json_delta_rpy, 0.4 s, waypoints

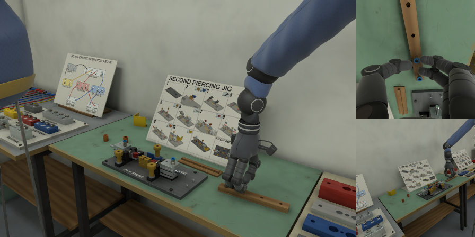R 478 -591 35, -1 0 -100, -89 45 1, 14, tips 0 -19 158, 15 18 159, -15 17 160. Base. Camera -317 -604 521, 91 25 -34, 27 -96 2

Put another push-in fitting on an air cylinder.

{"arm": {"position": {"x": -1.2, "y": 0.0, "z": -2.7}, "rotation": {"roll": 0.0, "pitch": -0.2, "yaw": 0.0}, "grip": 0.10, "thumb": {"thumb_x": 0.0, "thumb_y": -1.0, "thumb_z": 1.0}, "index": {"index_x": 0.0, "index_y": 0.0, "index_z": 1.0}, "middle": {"middle_x": 0.0, "middle_y": 1.0, "middle_z": 1.0}}, "base": {"forward": 0.0, "left": -0.1, "turn_left": 0.0}}
